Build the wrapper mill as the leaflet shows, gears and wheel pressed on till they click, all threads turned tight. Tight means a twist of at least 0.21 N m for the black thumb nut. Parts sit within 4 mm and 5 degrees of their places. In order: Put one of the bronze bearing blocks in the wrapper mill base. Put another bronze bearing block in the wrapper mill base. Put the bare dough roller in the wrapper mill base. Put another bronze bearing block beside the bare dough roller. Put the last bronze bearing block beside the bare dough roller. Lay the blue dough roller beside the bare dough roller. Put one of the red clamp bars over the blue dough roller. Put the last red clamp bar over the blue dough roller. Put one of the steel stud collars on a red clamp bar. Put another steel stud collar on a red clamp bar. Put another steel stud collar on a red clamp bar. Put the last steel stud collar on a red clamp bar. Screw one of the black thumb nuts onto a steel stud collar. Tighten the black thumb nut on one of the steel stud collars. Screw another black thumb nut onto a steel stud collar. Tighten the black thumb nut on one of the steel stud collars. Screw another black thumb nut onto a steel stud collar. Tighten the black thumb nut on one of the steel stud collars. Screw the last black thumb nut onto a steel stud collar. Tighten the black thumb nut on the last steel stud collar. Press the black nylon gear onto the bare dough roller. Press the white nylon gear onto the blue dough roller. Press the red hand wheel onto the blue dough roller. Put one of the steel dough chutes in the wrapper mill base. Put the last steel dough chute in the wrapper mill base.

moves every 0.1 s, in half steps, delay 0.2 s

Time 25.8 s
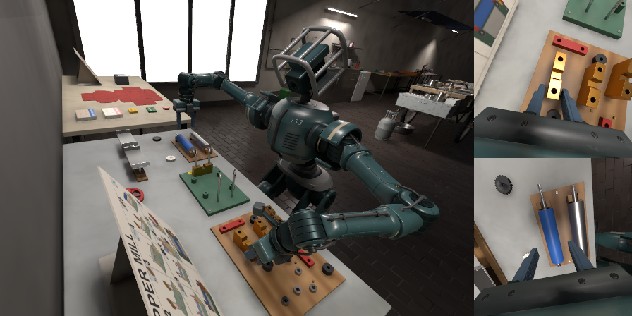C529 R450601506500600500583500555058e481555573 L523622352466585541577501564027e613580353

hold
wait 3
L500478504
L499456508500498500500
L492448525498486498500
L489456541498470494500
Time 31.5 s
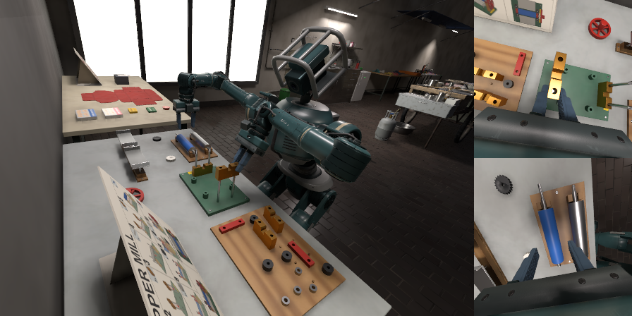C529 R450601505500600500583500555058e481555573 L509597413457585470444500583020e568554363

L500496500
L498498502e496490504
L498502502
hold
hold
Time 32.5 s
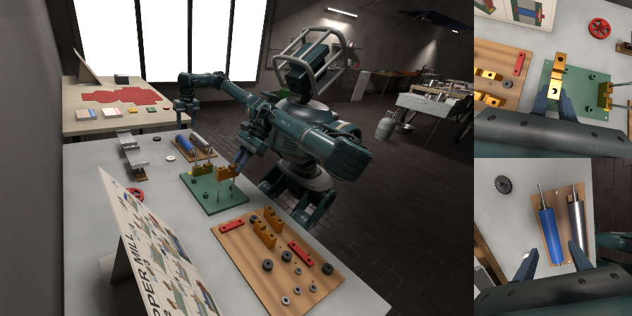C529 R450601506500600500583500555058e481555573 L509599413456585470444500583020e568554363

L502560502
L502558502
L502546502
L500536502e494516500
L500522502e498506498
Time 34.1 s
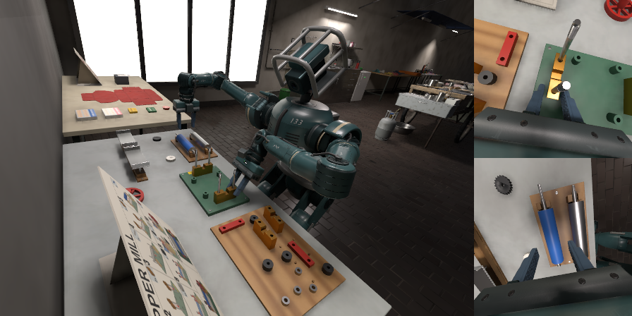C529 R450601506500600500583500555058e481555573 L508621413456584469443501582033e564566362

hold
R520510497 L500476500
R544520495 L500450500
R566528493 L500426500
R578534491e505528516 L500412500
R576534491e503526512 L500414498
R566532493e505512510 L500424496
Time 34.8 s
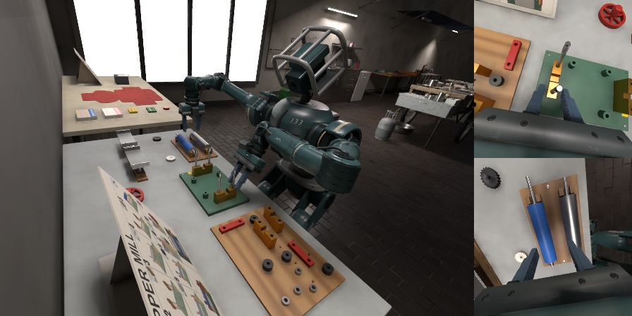C529 R459604505499600500583500555058e482557575 L509611413456584469443501582033e566560362

R546522495498500498500e504506506 L503448488506492500500
R530512496 L510472473514482499500
R514506497 L520492448524466496500
L529506430532452496500e568522467
R500500500 L535514419536442496500e578524469
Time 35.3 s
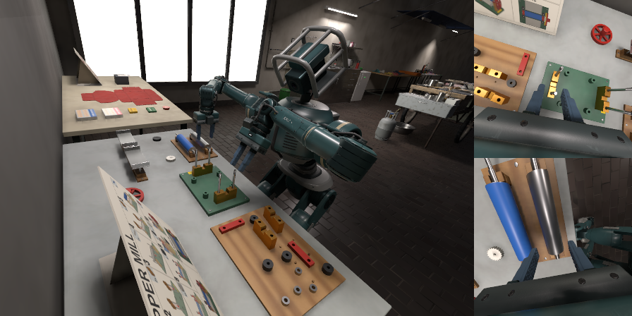C529 R474612503500600500583500555058e483561577 L510593410458586471438496578033e572553362

L536514415535438492500
L538514413533434490500
L538516413531432488500
L538516413527432486500
L538514415525434484500
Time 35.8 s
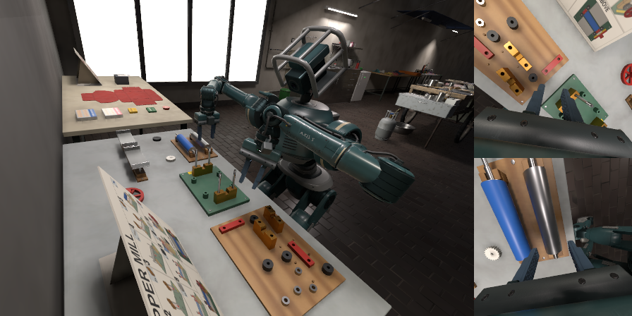C529 R474612503500600500583500555058e483561577 L519596388477596483406483530033e591560354

L535512421519438485500
L529510434515448485500
L521506454509464487500
L512504471505478492500
L505502486502488496500
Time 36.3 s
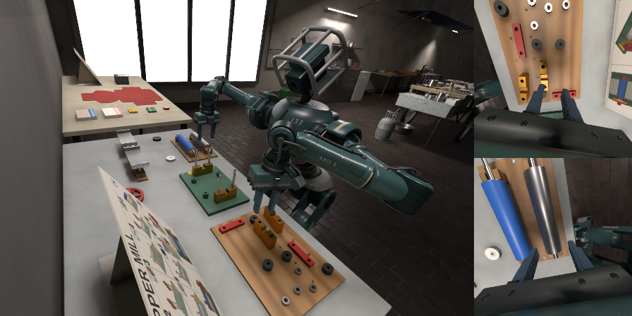C529 R474612503500600500583500555058e483561577 L529600366497600498405496469033e602565353

hold
hold
hold
R489510515
R478518532502500500500
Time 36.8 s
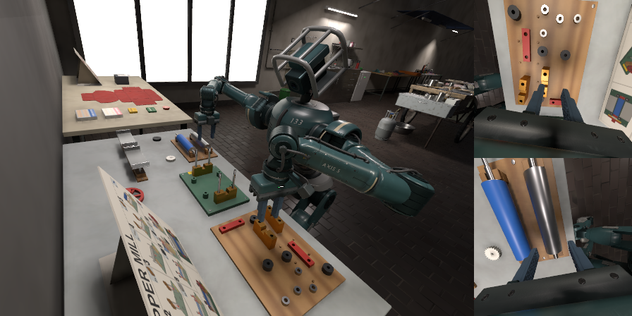C529 R474612503500600500583500555058e483561577 L531600362501600500409501459033e602565353

R471526542
R467530546
R475532538
R484532523
R493530509
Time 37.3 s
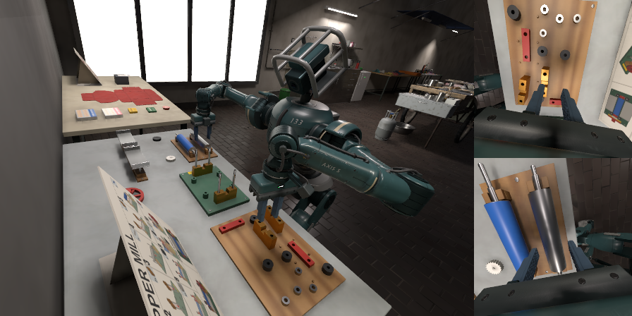C529 R468617511500600500583500555058e488569583 L531600362501600500409501459033e602565352

R498524502
R502514500
hold
hold
R500498500500500502460
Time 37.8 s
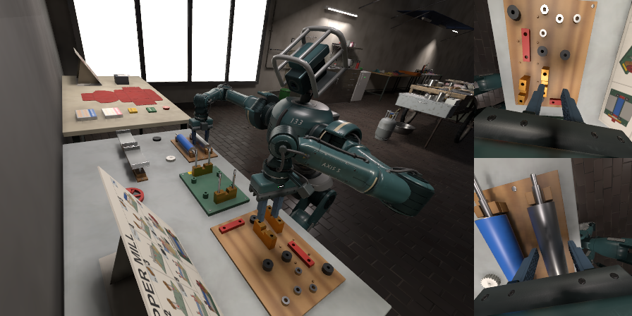C529 R466624514500600500583500555058e490573585 L531600362501600500409501459033e602565353

R498498500500500502460
R498500500500500500460
R500500500500500500460
R500500500500500500490
R500500500500500500490
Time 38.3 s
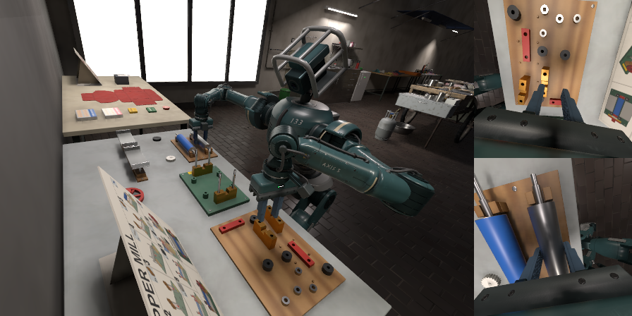C529 R466624514499600500583500555041e490573585 L531600362501600500409501459033e602565352

R500500500500500500490
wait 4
R500474500
R500446500
R500424498
R501416492
R508428469
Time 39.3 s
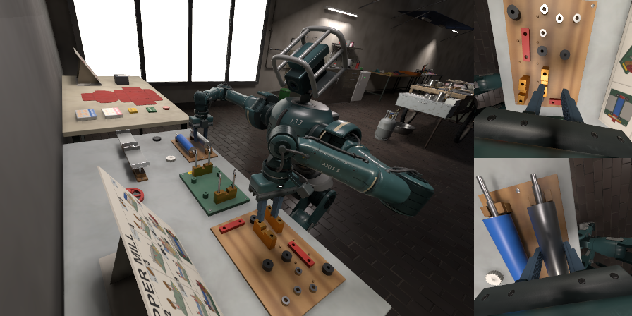C529 R466619514500600500583500555040e490572585 L531600362501600500409501459033e602565353

R514450443
R521462420
R526462408
R527462402
R529462400
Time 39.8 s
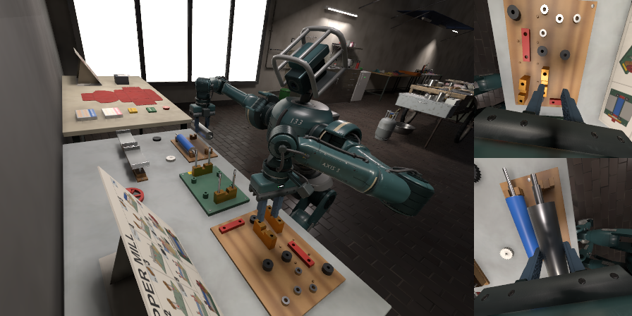C529 R469603503500600501583500555040e482560575 L531600362501600500409501459033e602565353

R529464400
R527466400e481442405
R527472398498500498500e489448401
R527482396e493460398
R529490394e497470394
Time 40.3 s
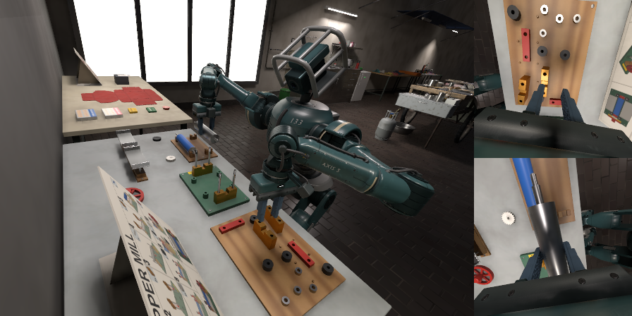C529 R477594476500600501583500555040e473542550 L531600362501600500409501459033e602565353

R529494396e503476394
R529496396e509482395
R527496396e513490397
R523500404e518496407
R522506416e518502419
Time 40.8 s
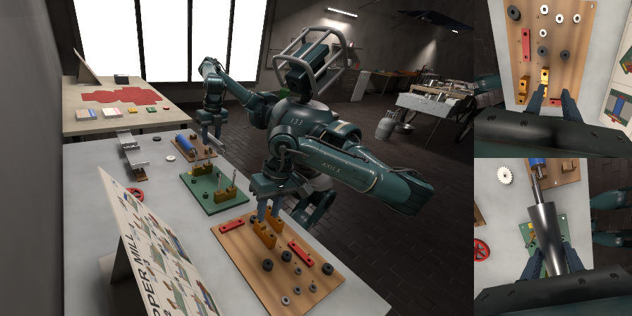C529 R485592447500600501583499555040e473534520 L531600362501600500409501459033e602565353

R514520443e510508445
R506536470e502514468
R501556490e493522484
R500568498e487528491
R500556500e489522493
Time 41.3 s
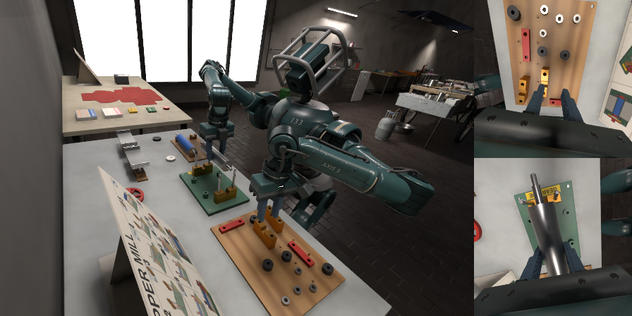C529 R491597428500600501583499555040e476535501 L531600362501600500409501459033e602565352

R500536502e494514494
R500512500e498506498
hold
hold
hold
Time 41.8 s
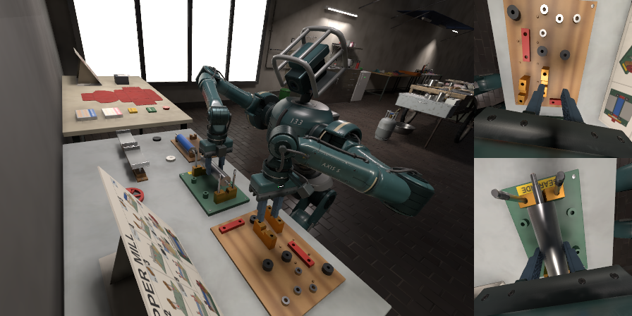C529 R491611428500600501583500555040e474541499 L531600362501600500409501459033e602565353

R500496500
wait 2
R500498502
R498500502
R498504502
R498504502
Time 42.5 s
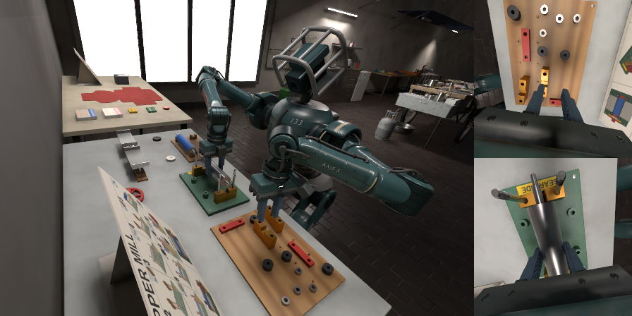C529 R490611428500600501583500555040e474541499 L531600362501600500409501459033e602565353

R498504502498500502500
R498504502
R500506502
R502506500
R502506500
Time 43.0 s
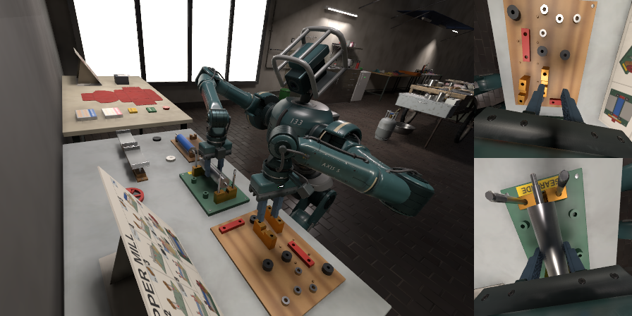C529 R490613428499600500583501555040e474542499 L531600362501600500409501459033e602565353

R500506500
R500506500
R500506500
R500506500
R500506500
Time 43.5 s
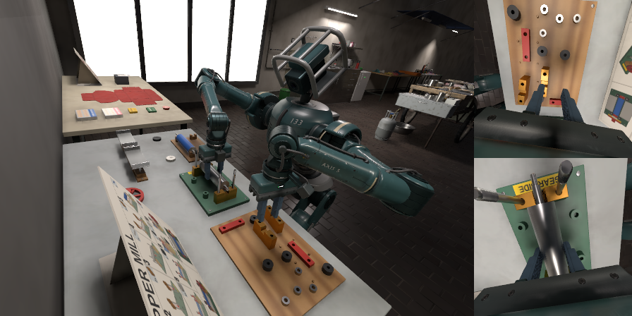C529 R490616428499600500583501555040e473543499 L531600362501600500409501459033e602565353

R502506502
R502506502
R500504500
R500506500
R500504500
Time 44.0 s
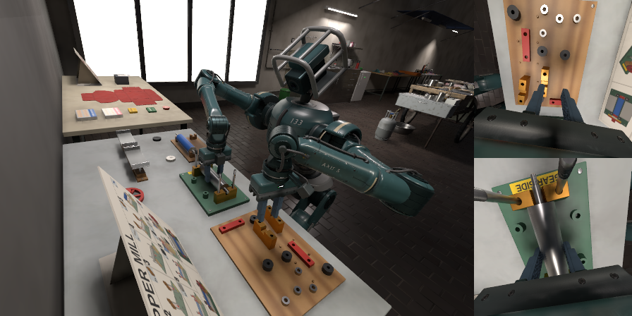C529 R490619428499600500583501555040e473544498 L531600362501600500409501459033e602565353

hold
hold
R500502502500500500518
R500500502
R498500502
hold
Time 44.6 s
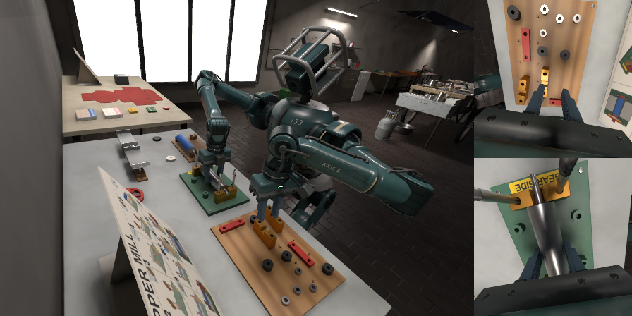C529 R490620428499600500583501555047e472545498 L531600362501600500409501459033e602565353

hold
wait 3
R500476502 L511508517e514494501
R498448504e509472513 L523520539e522500498
R489432521 L532530556500500502500
R480426535 L539538565
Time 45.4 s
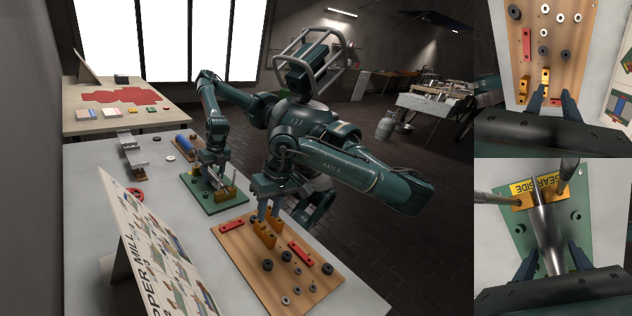C529 R489618429499600500583501555058e473544499 L532601363501600500409501459033e603565353

R473424548 L537538568
R472428554 L532530556
R472446554 L525522540
R472468554 L516514525
R464486565e497498568 L507506514
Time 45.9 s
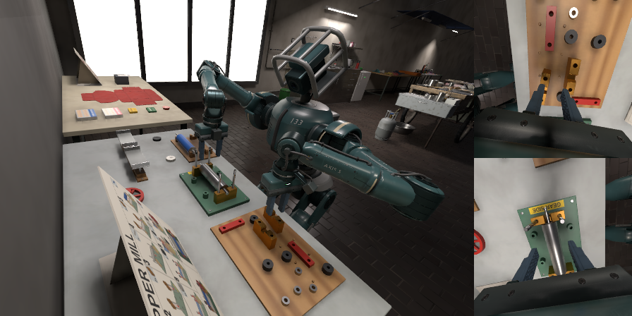C529 R484598439499600499583501555058e473536513 L541610380500600500409500459033e610568353

R458496581
R454504589
R452510590
R452512590
R454510589e510530584
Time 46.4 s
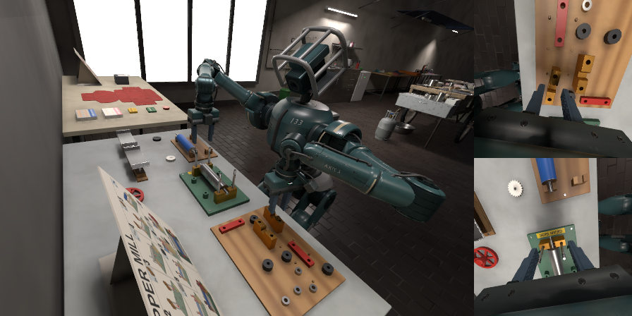C529 R474594459499600499583501555058e471538534 L543612383500600500409500459033e610569353

R452510590e516530581
R452510590e517536577
R454510591e521540575
R454510591502500500500
R458508581
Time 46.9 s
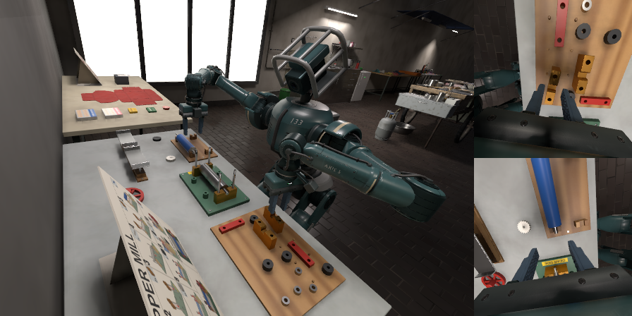C529 R461597483499600499583501555058e474547557 L543612383500600500409500459033e610569353

R463508569
R473506550
R482504533
R491500515
hold
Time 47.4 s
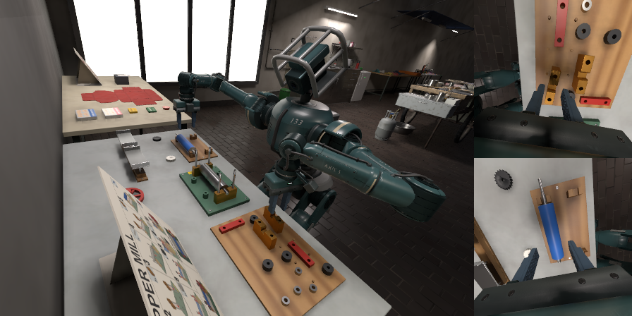C529 R450600504500600499583501555058e480558572 L543612383500600500409500459033e610569353

hold
hold
L496518504500498500500
L495536510
L497542510502498498500
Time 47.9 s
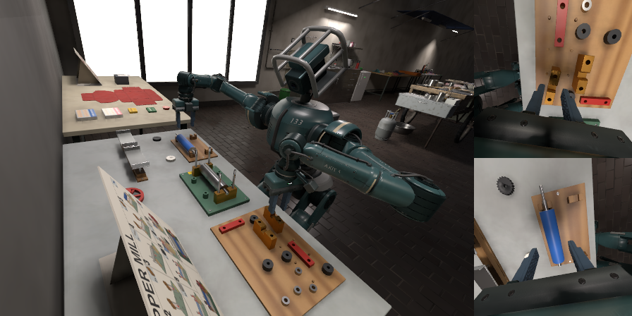C529 R449600506500600500583500555058e480559573 L543612383500600500409500458033e610569353

L498540506
L498532502
L500524500
L500512500
hold
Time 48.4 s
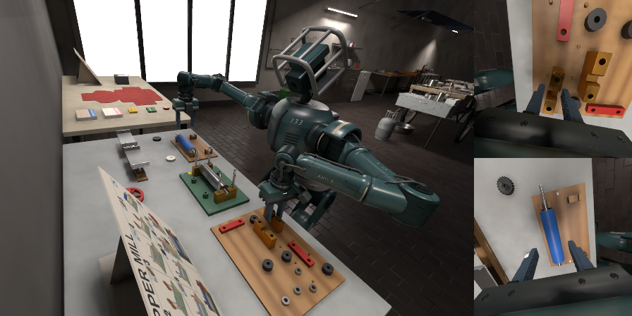C529 R449600506500600500583500555058e480558573 L542623385501600501410501457033e609572352

hold
L500500500500500500467
hold
hold
hold
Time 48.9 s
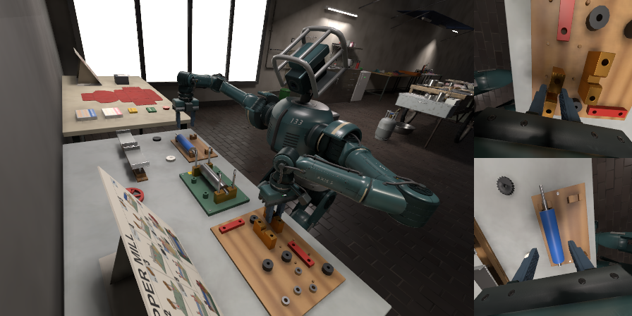C529 R449600506500600500583500555058e480558573 L542624385501600501410501457022e609573352

hold
hold
L498476500
L492454507500502500500
L477442522500514502500e466472500
L460438537500526502500e440466502
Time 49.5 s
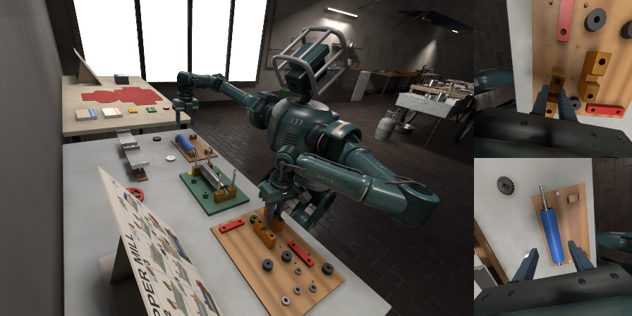C529 R449600506500600500583500555058e480559573 L542620385501600501410501457020e609572352

L447436550500534500500e418464506
L442436556500536500500e411464512
L440436558500538502500e409464520
L440436558500538502500e414462526
L442438556500538500500e418462532
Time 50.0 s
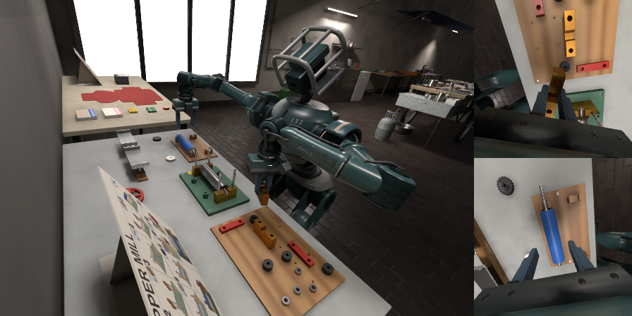C529 R449600506500600500583500555058e480558573 L529604397501600501401501484020e592563354

L444444556500538500500
L444464554500536502500
L442482556502534502500
L440492560502538502500
L434496565500542502500
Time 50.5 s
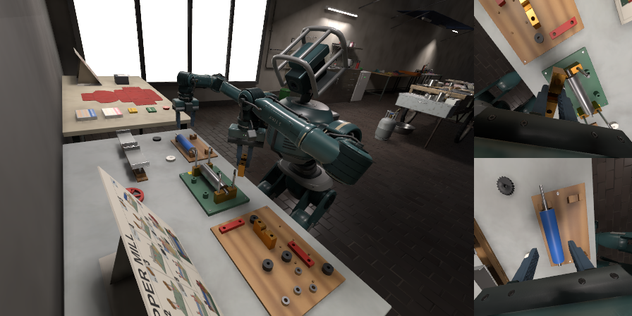C529 R449600506500600500583500555058e480558573 L513591413500600500402500520020e569555363

L429498569500544502500
L427498571500546500500
L427498571500548502500e433494575
L429498571500546502500e443494576
L434496565500542502500e449494578
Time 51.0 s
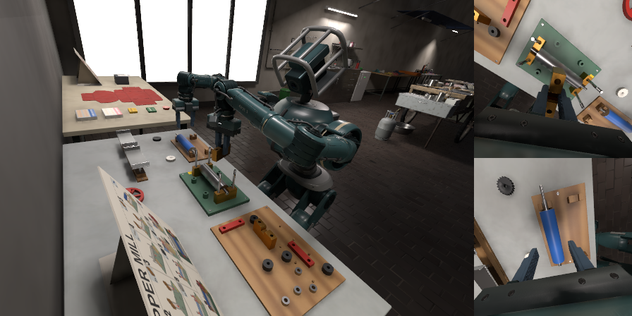C529 R449600506500600500583500555058e480558573 L494590431501600501419500558020e548554378

L442496556500538502500
L457496539500528502500
L474498524500516502500
L487498511500508502500
hold
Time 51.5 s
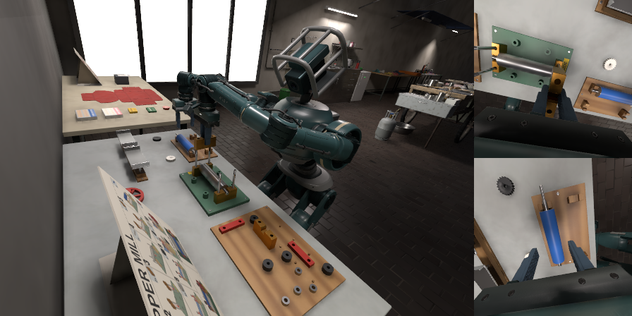C529 R449600506500600500583500555058e480558573 L479590446500600501443499582020e535554398

L500496498
hold
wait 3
L500498500
L500502500500498500500
L500504500
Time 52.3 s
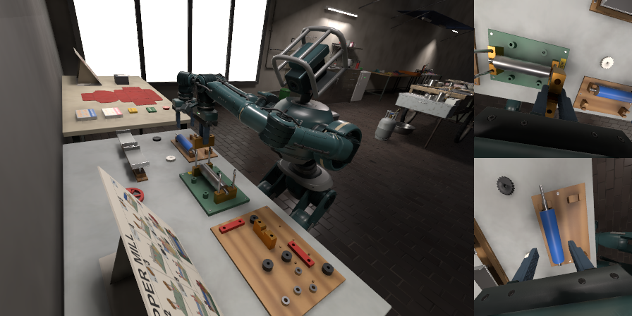C529 R449600506500600500583500555058e480559573 L478590447499600501445499583020e534554400

L500504500498498500500
L500504500
L500506502
L500508500
L500510500
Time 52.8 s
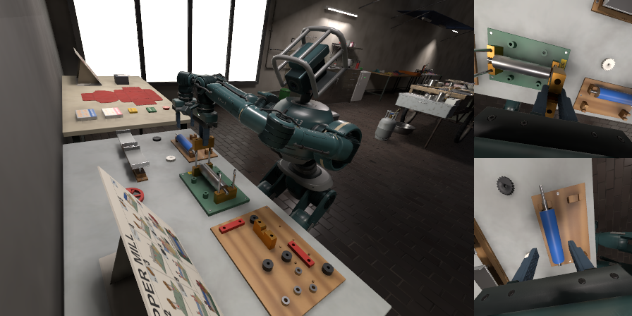C529 R449600506500600500583500555058e480559573 L478592447499600500443500582020e534554400

L500508500
L500508500
L502508500
L502508500
L500508500
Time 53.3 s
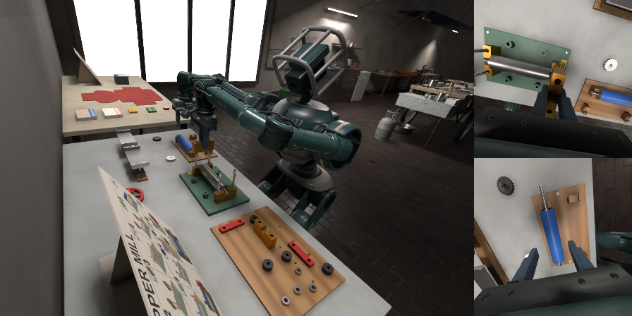C529 R449600506500600500583500555058e480559573 L477595447499600500444500583020e533556399

L500508500
L500506500
hold
hold
hold
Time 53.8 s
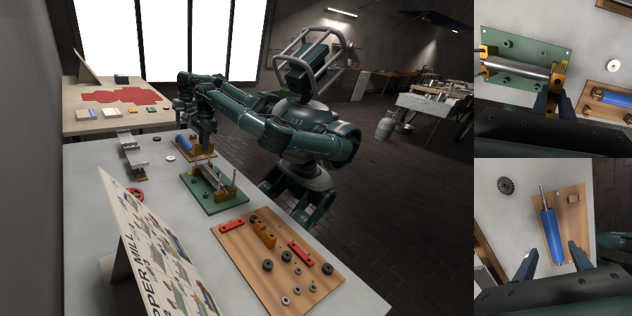C529 R449600506500600500583500555058e480559573 L477598447499600500443500582020e533558399

L500520500
L500546500
L502554500
L502548500e498520494
L500534502e500512496
L500520500e500508498
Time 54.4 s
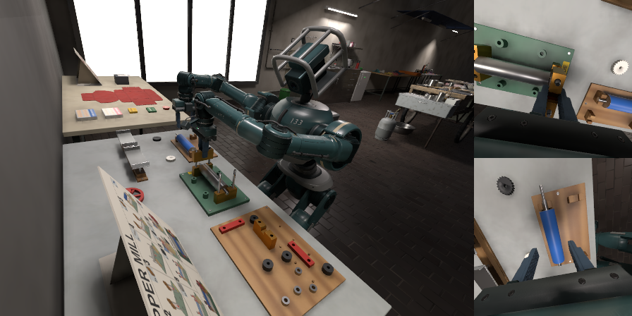C529 R449600506500600500583500555058e480559573 L477606447499600500443500582020e533562397

L500506500
hold
hold
L500502500500500500513
L500500500
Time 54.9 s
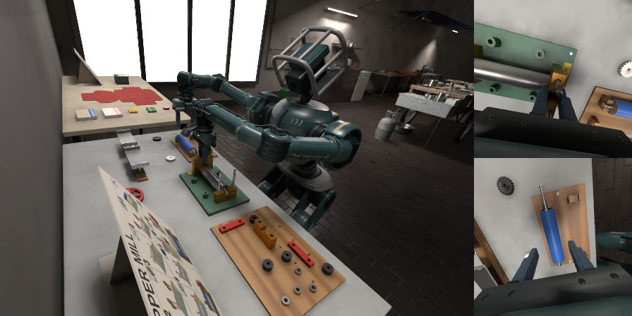C529 R449600506500600500583500555058e480559573 L477611447499600500443500582020e533564397

hold
hold
hold
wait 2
L500476500
L502454498500498500500
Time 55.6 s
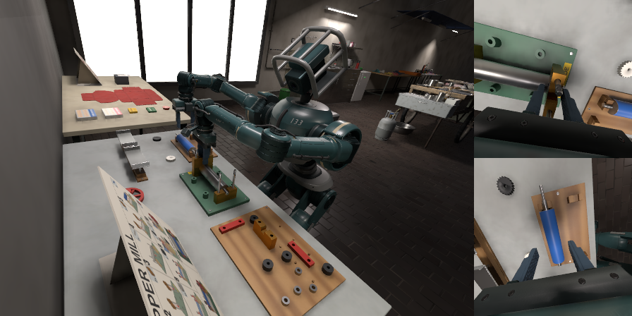C529 R449600506500600500583500555058e480559573 L477611447499600500443500582033e533564397

L507448489500494500500
L516456475500488500500
L531466454500476500500
L546478437500464500500e542484435
L553482424500458500500e553486426
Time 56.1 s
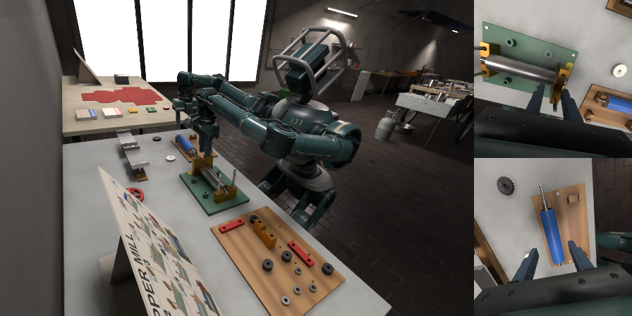C529 R449600506500600500583500555058e480559573 L480600443499600500438499578033e535559395

L557482420500454498500e559490428
L557482420500456498500e562494434
L557482420500458498500e566494437
L557488420500458500500
L559494420500458500500
